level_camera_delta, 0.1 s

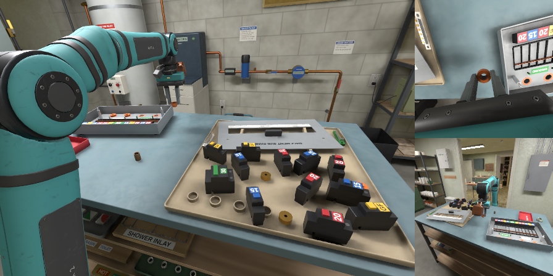R -163 256 805, 1 100 -1, -99 1 11, 29. Base. Camera 1268, -3 49 87, 100 6 0

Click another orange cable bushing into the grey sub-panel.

R444500538500500501471 B500500500
